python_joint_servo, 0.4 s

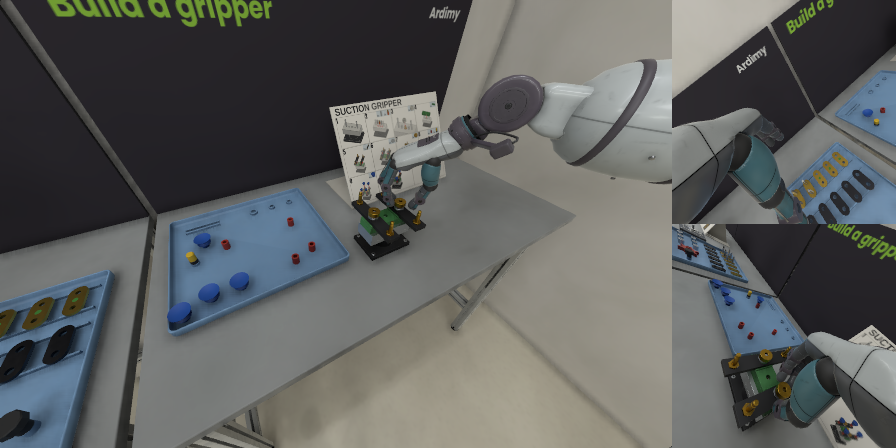R joints 145 78 -108 122 104 -52 -13, 621 -288 127, 4 3 -100, 60 80 5, 30, tips 21 33 153, 34 83 155, 9 84 155. L joints 45 82 37 115 88 -104 21, 505 547 357, 0 0 -100, -100 0 0, 119, tips 21 14 152, 30 -130 154, 6 -130 154. Torso joints 364. Base. Head -15 42. Camera 238 -22 440, 72 -19 -67, -26 -97 0
right.servo_j([2.537, 1.364, -1.887, 2.122, 1.810, -0.913, -0.226])
right.gripper.move(0.030)
right.move_thumb(0.021, 0.033, 0.153)
right.move_index(0.034, 0.083, 0.155)
right.move_middle(0.009, 0.084, 0.155)
left.servo_j([0.783, 1.423, 0.638, 2.016, 1.537, -1.817, 0.365])
left.gripper.move(0.119)
left.move_thumb(0.021, 0.014, 0.152)
left.move_index(0.030, -0.130, 0.154)
left.move_middle(0.006, -0.130, 0.154)
torso.move(0.364)
base.move(0.000, 0.000, 0.000)
head.move(-0.260, 0.728)

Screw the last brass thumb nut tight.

right.servo_j([2.502, 1.297, -1.873, 1.986, 2.134, -1.035, -0.767])
left.servo_j([0.785, 1.423, 0.640, 2.016, 1.538, -1.819, 0.366])
head.move(-0.258, 0.727)
